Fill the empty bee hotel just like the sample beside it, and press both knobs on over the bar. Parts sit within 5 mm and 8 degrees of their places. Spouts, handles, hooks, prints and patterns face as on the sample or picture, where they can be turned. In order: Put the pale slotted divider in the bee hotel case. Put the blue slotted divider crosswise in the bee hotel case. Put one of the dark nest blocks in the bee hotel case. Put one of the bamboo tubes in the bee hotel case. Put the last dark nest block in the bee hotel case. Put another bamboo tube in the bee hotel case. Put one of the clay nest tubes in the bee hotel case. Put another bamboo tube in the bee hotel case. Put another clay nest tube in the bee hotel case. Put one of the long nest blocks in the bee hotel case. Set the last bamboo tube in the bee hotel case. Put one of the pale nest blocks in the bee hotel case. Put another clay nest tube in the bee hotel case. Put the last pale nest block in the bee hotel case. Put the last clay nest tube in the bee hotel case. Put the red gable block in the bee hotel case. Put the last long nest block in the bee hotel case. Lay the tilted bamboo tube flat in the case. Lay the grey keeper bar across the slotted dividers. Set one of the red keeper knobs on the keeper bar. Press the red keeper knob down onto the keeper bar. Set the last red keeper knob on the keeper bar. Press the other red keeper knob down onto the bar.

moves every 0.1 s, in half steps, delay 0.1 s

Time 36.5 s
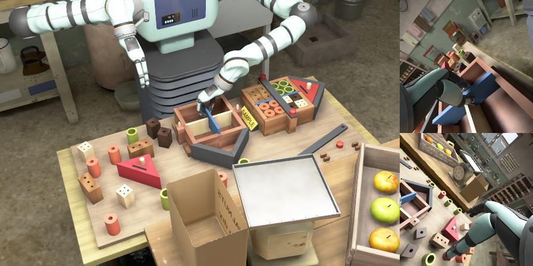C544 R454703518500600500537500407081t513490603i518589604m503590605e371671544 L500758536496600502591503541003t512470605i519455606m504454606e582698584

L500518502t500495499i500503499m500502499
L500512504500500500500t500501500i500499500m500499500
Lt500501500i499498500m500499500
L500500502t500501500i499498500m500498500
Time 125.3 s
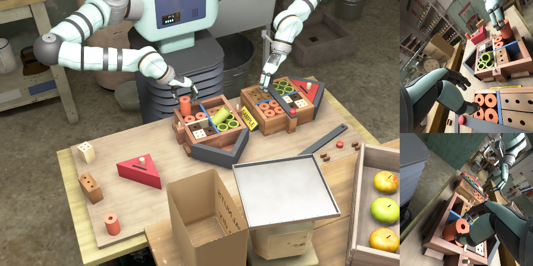C544 R483748539501600501599499512028t512519604i520560605m505559605e389687529 L552737543499600500549500587039t513487605i520435605m505435605e605673621

R496542504t500503500i500498500m500499500
R498532504t500499500i500501500m500501500
R498516502t500499500i500502500m500501500
R498504502t500498500i500502500m500502500
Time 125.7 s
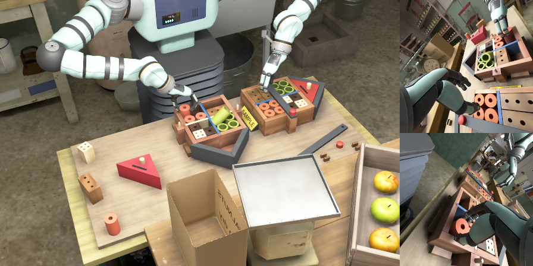C544 R482756539501600501599499512030t512517605i520560606m505559606e389692529 L552737543499600500549500587039t513487605i520435605m505435605e605673621

Rt500498500i500503500m500503500
R500498502t500497500i500504500m500505500
hold
hold
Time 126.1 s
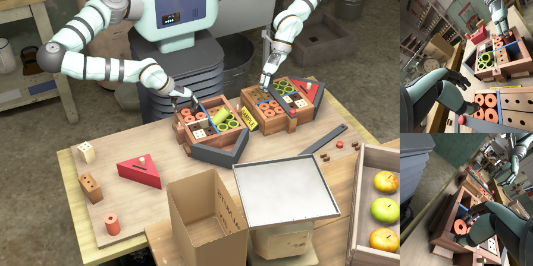C544 R482757539501600501599499512035t512515605i520564606m505563606e389692529 L552737543499600500549500587039t513487605i520435605m505435605e605673621

R492484499500502500500t501498500i500501500m500502500
R480474494500506500500t501496500i500503500m500504500
R451476482500514500500i500503500
R420484467500524500500t500497500
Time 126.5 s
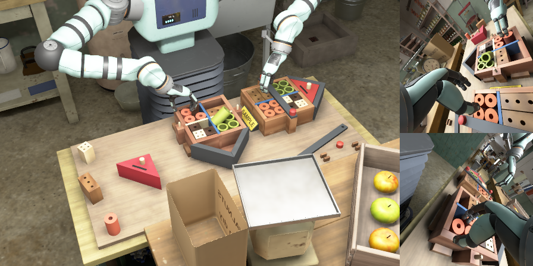C544 R480754539501600501600499510041t513513605i520566606m505566606e387690530 L552737543499600500549500587039t513487605i520435605m505435605e605673621

R405490460500530500500
R401492458500530502500
R401494458500530502500
R401496458500530502500
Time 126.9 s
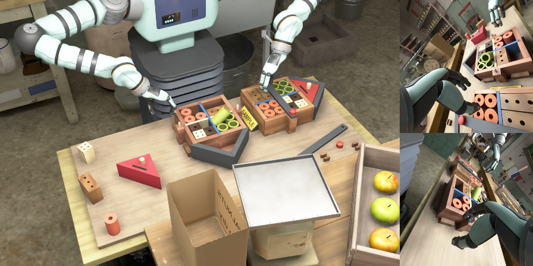C544 R458752529501600500599499487046t513510605i520568605m505569606e367679547 L552737543499600500549500587039t513487605i520435605m505435605e605673621

R401498458500530502500
R403498458500530502500
R401498458500532502500
R401500458500532502500
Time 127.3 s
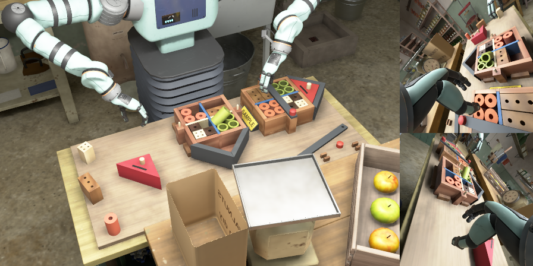C544 R440752520501600500594499467046t513510605i520568605m505569606e361673557 L552737543499600500549500587039t513487605i520435605m505435605e605673621

R401500458500530502500
R401502458500530500500
R403506460500530500500
R411510463500528502500
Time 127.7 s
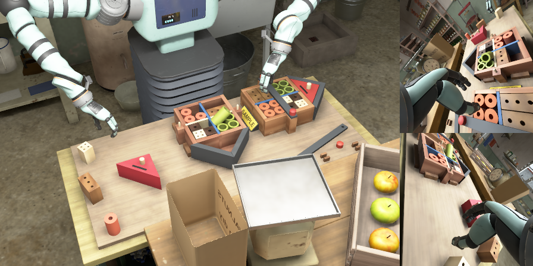C544 R415753510501600500582499443046t513510605i520568605m505569606e357666568 L552737543499600500549500587039t513487605i520435605m505435605e605673621

R434512473500520502500
R461514485500512502500
R482508495
R496502500
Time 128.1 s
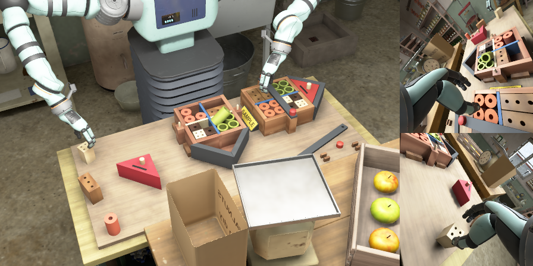C544 R403756504500600501574500433046t513510605i520568605m505569606e357666568 L552737543500600500549500587039t513487605i520435605m505435605e605673621

R500498502
hold
hold
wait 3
R502496502
